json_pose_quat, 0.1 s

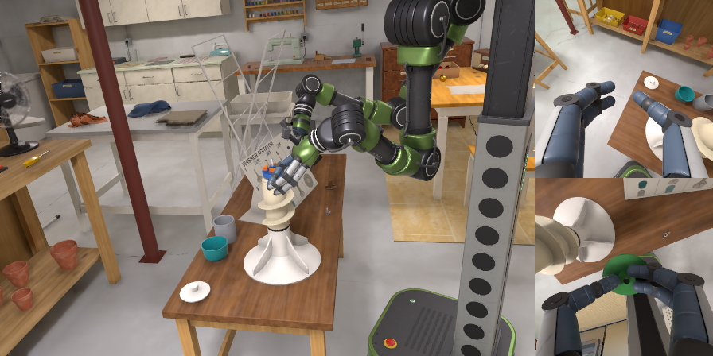R 463 158 327, 0 -1 -100, 11 -99 1, 12, tips 0 -14 129, 12 13 130, -12 18 131. L 316 551 422, 52 57 -64, 71 -70 -4, 24, tips 0 21 146, 12 -20 146, -12 -19 146. Base. Camera -232 1298 852, 55 -73 -41, -82 -57 -10
{"right": {"position": [0.463, 0.158, 0.327], "rotation": [0.003, 0.999, 0.053, -0.002], "gripper": 0.012, "thumb": [0.000, -0.014, 0.129], "index": [0.012, 0.013, 0.130], "middle": [-0.012, 0.018, 0.131]}, "left": {"position": [0.316, 0.551, 0.422], "rotation": [0.182, -0.837, -0.343, -0.385], "gripper": 0.024, "thumb": [0.000, 0.021, 0.146], "index": [0.012, -0.020, 0.146], "middle": [-0.012, -0.019, 0.146]}, "base": [0.000, 0.000, 0.000]}

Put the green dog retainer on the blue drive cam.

{"right": {"position": [0.446, 0.224, 0.363], "rotation": [0.001, 0.995, 0.101, 0.000], "gripper": 0.000, "thumb": [0.000, -0.011, 0.128], "index": [0.012, 0.011, 0.129], "middle": [-0.012, 0.014, 0.129]}, "left": {"rotation": [0.182, -0.838, -0.342, -0.384], "index": [0.012, -0.021, 0.146]}}
